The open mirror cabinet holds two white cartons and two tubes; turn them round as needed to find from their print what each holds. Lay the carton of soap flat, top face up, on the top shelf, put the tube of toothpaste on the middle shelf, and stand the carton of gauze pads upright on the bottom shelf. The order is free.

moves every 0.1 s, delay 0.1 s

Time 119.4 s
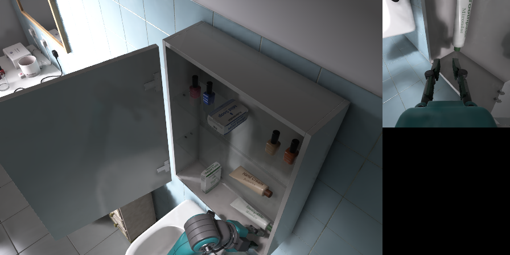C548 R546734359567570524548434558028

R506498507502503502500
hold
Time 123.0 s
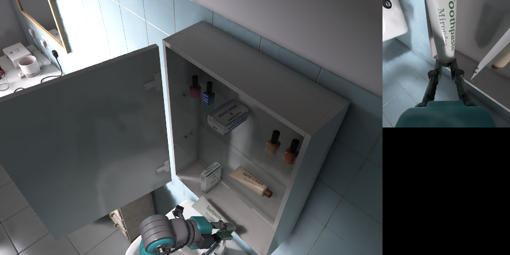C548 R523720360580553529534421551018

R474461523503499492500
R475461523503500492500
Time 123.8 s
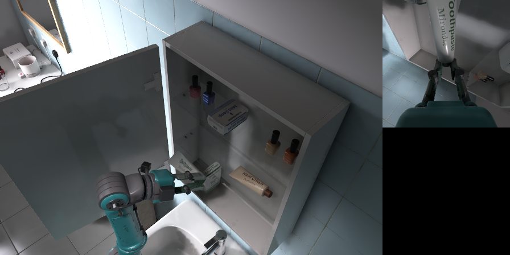C548 R503689379589532532516411543018

hold
hold
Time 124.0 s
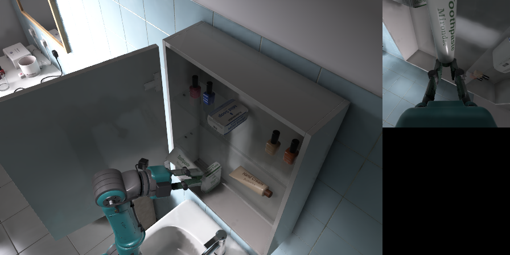C548 R502687380590530533514411543018

hold
hold
hold
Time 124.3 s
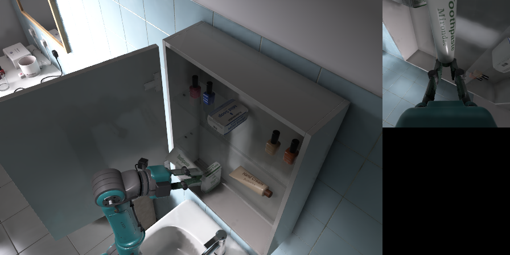C548 R502687380590530533514411543018

R499499498
hold
hold
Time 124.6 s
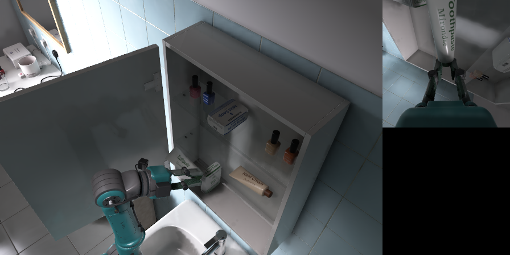C548 R502687380590530533514411543018

hold
R503499503500500502500
R509500508499500505500
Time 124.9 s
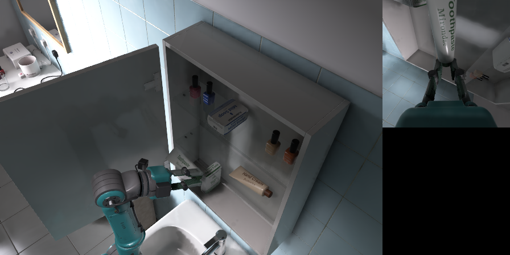C548 R502687380590530533514411543018

R516502515497500509500
R523504522495499513500
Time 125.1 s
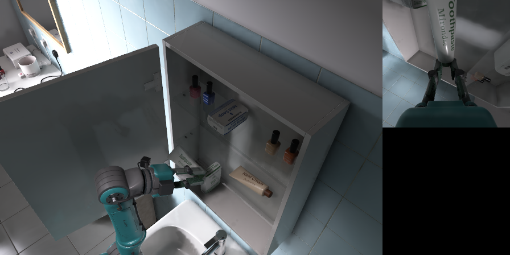C548 R504687382588533532517412543018

R526504525495499515500
R527504526495500515500
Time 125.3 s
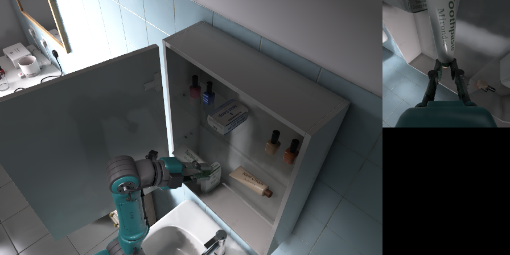C548 R510689387585543531526416547018

R525504524495500513500
R520504521496500511500
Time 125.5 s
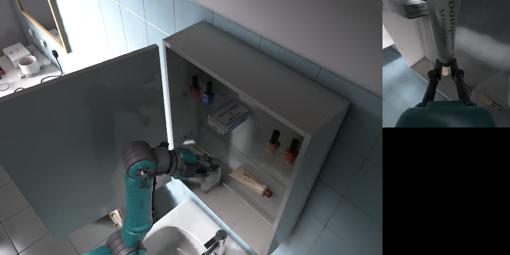C548 R516690393579555529536421550018

R513504514498499508500
R508504508499499506500
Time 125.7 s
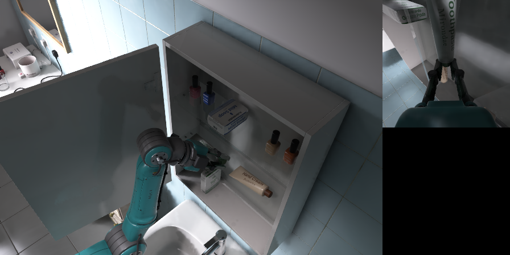C548 R521691398573562527543427553018

R505505505499500504500
R503505504499500503510
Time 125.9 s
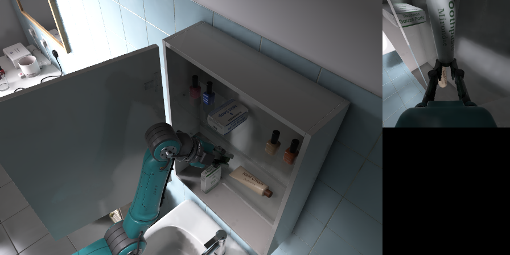C548 R524693400570566526546430554018

R501502502499500502508
hold
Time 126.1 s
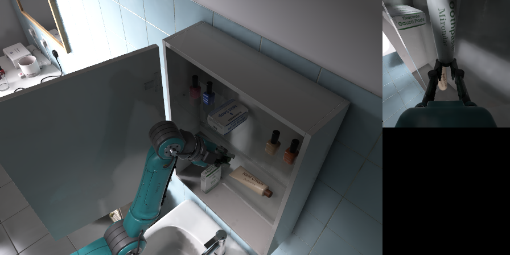C548 R525694401569568526548431555018

hold
R499498499
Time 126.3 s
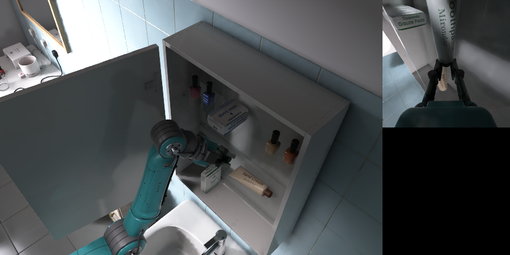C548 R525694401568569525548432555019

hold
hold
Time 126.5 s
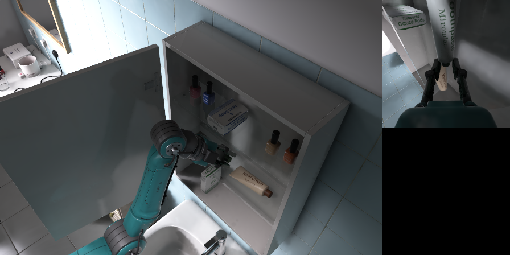C548 R525694401568569525548432555026

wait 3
R498499500
hold
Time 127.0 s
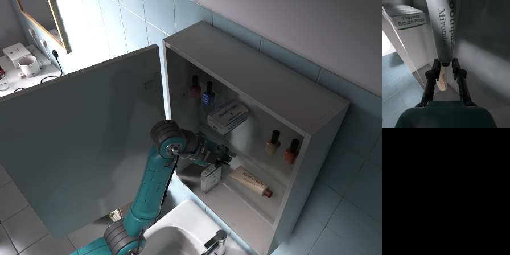C548 R525694401568569525548432555026

hold
hold
R496495498501500498500
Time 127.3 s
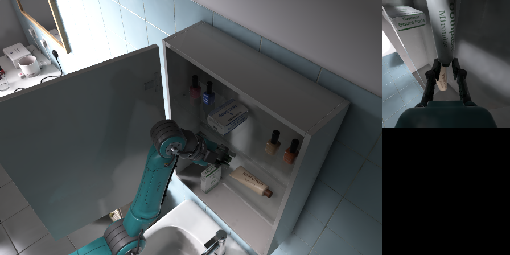C548 R525694401568569525548432555026

R492491495502500495540
R486487491503500491540
